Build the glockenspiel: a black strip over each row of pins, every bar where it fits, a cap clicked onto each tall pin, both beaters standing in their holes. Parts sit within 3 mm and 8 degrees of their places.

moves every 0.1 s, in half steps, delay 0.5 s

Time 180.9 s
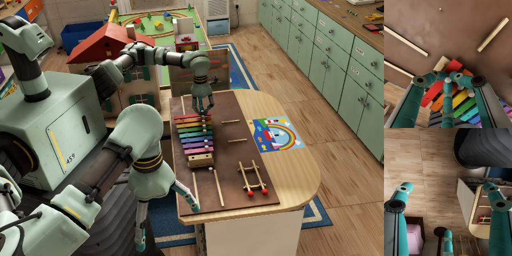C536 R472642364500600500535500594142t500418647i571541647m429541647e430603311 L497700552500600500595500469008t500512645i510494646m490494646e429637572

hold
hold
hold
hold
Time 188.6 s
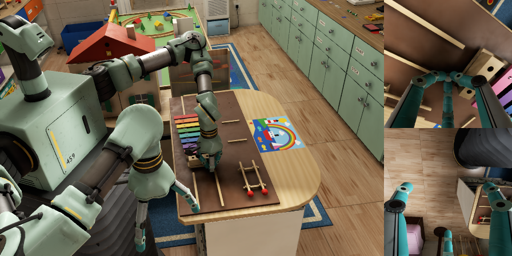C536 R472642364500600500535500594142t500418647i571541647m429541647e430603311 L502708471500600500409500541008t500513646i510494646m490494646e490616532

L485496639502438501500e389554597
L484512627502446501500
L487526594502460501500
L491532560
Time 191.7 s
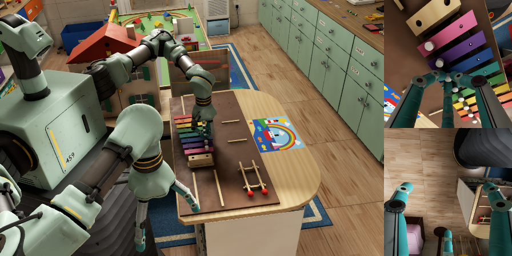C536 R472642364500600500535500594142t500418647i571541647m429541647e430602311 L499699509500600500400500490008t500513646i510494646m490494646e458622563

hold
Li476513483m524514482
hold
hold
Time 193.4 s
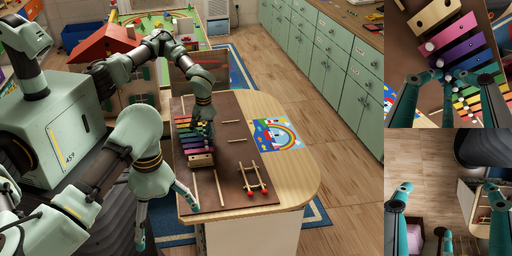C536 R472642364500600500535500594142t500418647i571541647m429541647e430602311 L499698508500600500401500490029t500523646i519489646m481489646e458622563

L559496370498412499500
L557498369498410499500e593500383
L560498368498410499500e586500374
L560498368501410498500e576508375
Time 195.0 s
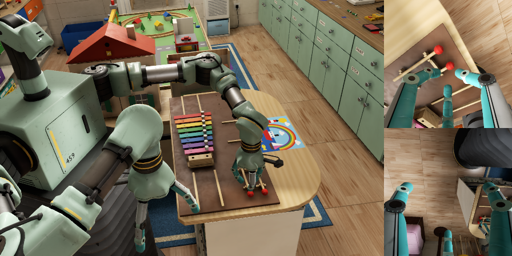C536 R472642364500600500535500594142t500418647i571541647m429541647e430602311 L534699438499600501507501400034t500525646i522488646m479487646e503623501

hold
hold
hold
L498496503
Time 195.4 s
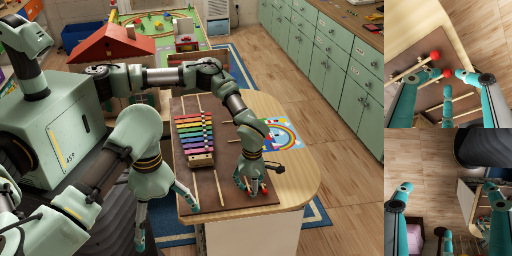C536 R472642364500600500535500594142t500418647i571541647m429541647e430602311 L534704437500600500510500401034t500525646i522488646m479487646e503627498

hold
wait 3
L497508501
L497518501
L497528501
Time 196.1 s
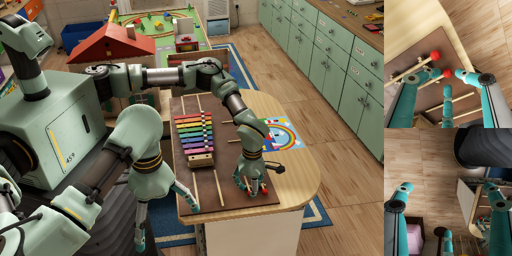C536 R472642364500600500535500594142t500418647i571541647m429541647e430602311 L534704437500600500510500401034t500525646i522488646m479487646e503627498

L497528501
hold
L498508499
hold
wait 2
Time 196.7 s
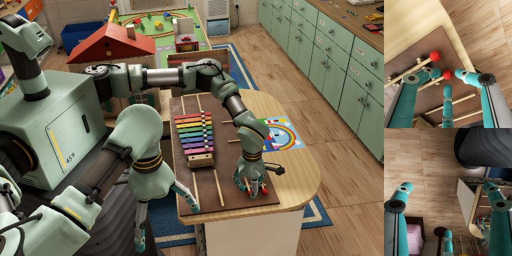C536 R472642364500600500535500594142t500418647i571541647m429541647e430602311 L534706437500600500510500401034t500525646i522488646m479487646e503628498

Lt500496500i497502500m503502500
Li496502500m504502500
Lt500496500i496502500m504502500
Lt500496500i496502500m504502500
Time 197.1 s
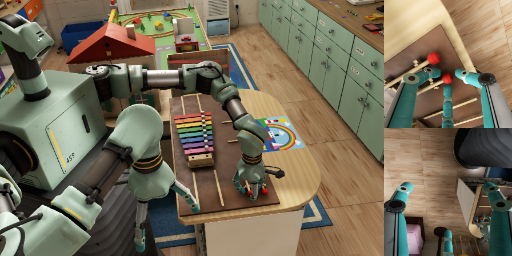C536 R472642364500600500535500594142t500418647i571541647m429541647e430602311 L534709437500600500510500401034t500525646i522488646m479487646e503630498

Lt500496500i496502500m504502500
Lt500496500i496502500m504503500
Lt500496500i496503500m504503500
L499498502t500499499i499501499m501501499
Lt500494497i491505495m508505495
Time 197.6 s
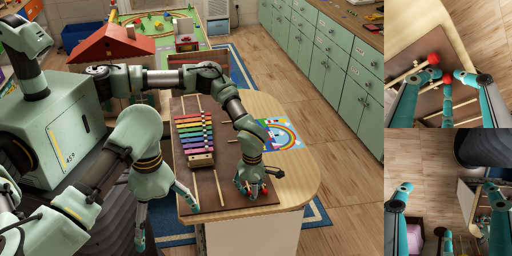C536 R472642364500600500535500594142t500418647i571541647m429541647e430602311 L534709437500600500510500401026t500521646i519489646m482489646e503630498

Lt500488493i484509490m516509490
Lt500484492i480511488m520511488
Lt500485493
Lt500486493
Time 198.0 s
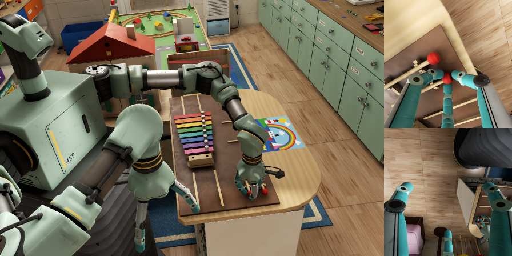C536 R472642364500600500535500594142t500418647i571541647m429541647e430602311 L534709437500600500510500401019t500517647i516491647m485491647e503630498

hold
hold
L497474501
L497448501
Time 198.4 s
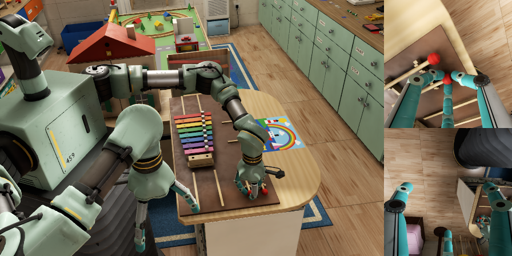C536 R472642364500600500535500594142t500418647i571541647m429541647e430602311 L534709437500600500510500401016t500516645i514492646m486492646e503630498

L496408502
L493378505
L489358512493500500500
L485352519483502502500
L481364526466506503500
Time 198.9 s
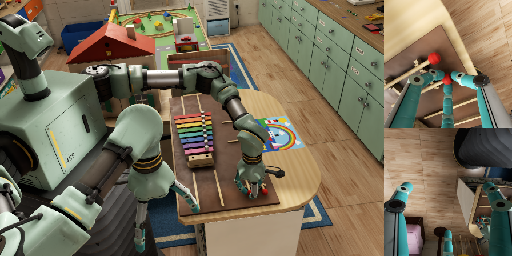C536 R472642364500600500535500594142t500418647i571541647m429541647e430602311 L534708437500600500510500401015t500515645i514492646m486492646e503630498

L478380531449508505500
L476396537437512505500
L472404544433512505500
L467414553430512506500
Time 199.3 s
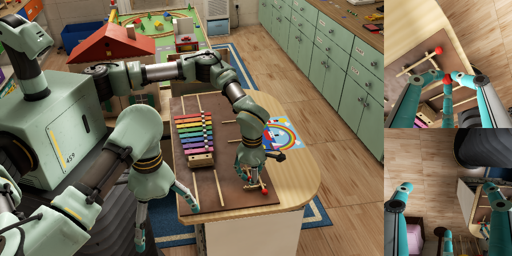C536 R472642364500600500535500594142t500418647i571541647m429541647e430602311 L534693438500600499510499401015t500515645i514492646m486492646e503620501

L462422559430512506500
L455436566430512506500
L448450574430512506500
L442466580428512505500
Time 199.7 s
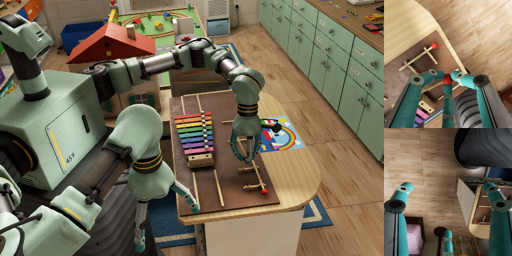C536 R472642364500600500535500594142t500418647i571541647m429541647e430602311 L531671442498596472506473404015t500515645i514492646m486492646e498615517

L440480583428512505500
L439492585428512505500
L439498585430512506500
L440502583430512506500
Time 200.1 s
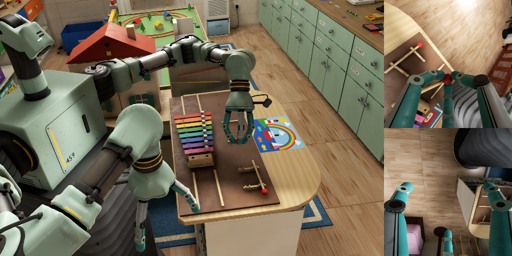C536 R472642364500600500535500594142t500418647i571541647m429541647e430602311 L525660450492579440501440420015t500515645i514492646m486492646e487621538

L439506582428512505500
L439512582431510504500
L441516582436508503500
L452524567452506503500
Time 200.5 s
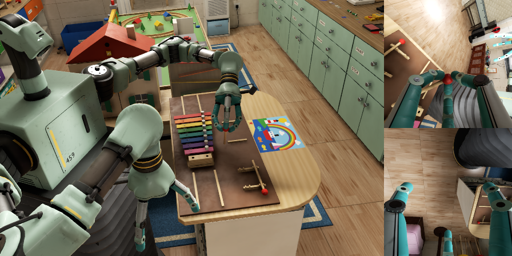C536 R472642364500600500535500594142t500418647i571541647m429541647e430602311 L515656462485551415499414449015t500515645i514492646m486492646e471627555

L465530549m519509489
L478524526487502499500
hold
hold
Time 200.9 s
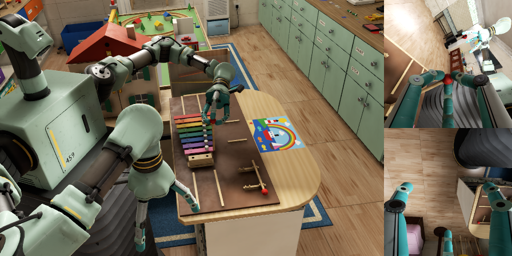C536 R472642364500600500535500594142t500418647i571541647m429541647e430602311 L505657475478517404500401483015t500515645i514492646m486492646e459628563

hold
hold
hold
hold
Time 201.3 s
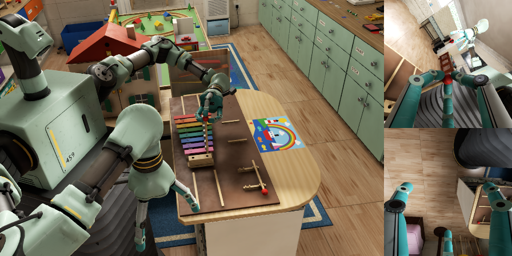C536 R472642364500600500535500594142t500418647i571541647m429541647e430603311 L500661483476501403500400499015t500515645i514492646m486492646e456629564

hold
hold
L498496496
hold
hold
L497498498
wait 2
L497502498
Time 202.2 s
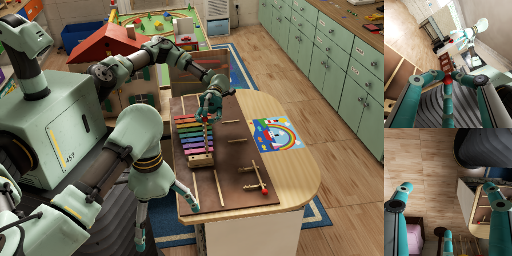C536 R472642364500600500535500594142t500418647i571541647m429541647e430602311 L500662483476501403500400500015t500515645i514492646m486492646e456630564

L498506499
L498506499
hold
hold
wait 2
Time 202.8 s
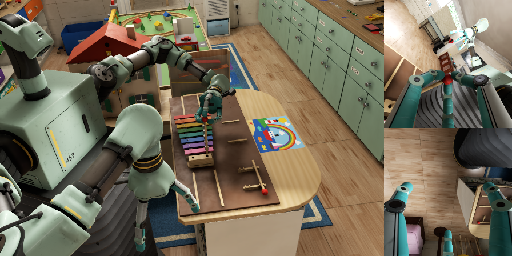C536 R472642364500600500535500594142t500418647i571541647m429541647e430602311 L500662483476500403500400500015t500515645i514492646m486492646e456630564

hold
L498498499
L498502499
L498506499
